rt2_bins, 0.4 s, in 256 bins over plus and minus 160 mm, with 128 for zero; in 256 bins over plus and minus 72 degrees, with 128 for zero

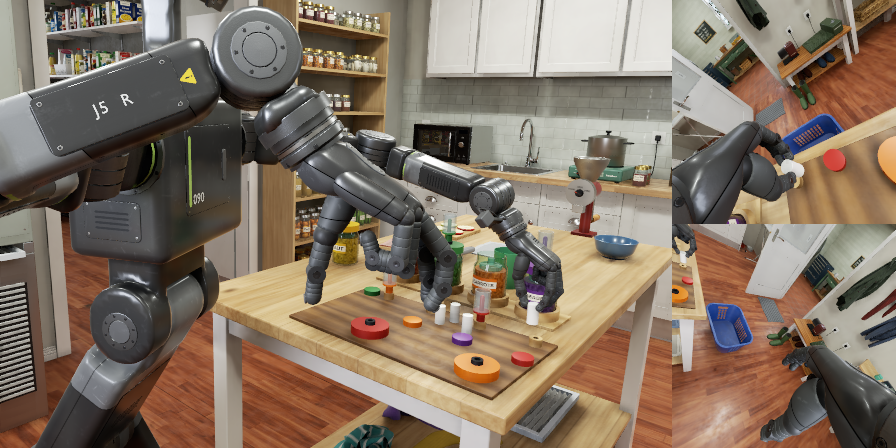R 416 -364 315, 0 0 -100, 97 26 0, 91, tips 15 -6 124, 24 100 125, 6 100 125, -10 41 66, -21 39 60. L 631 259 110, 1 -1 -100, -95 31 -1, 14, tips 15 -31 124, 24 -59 126, 7 -61 125, -9 -41 58, -21 -40 52. Base. Camera 497 -830 480, -24 95 -21, 97 25 3

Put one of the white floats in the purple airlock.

0 128 128 128 128 128 128 13 128 128 128 128 128 128 128 128 128 128 128 128 128 128 128 136 179 189 128 128 143 255 128 129 128 128 128 128 128 128 128 127 127 127 128 127 127 128 128 128
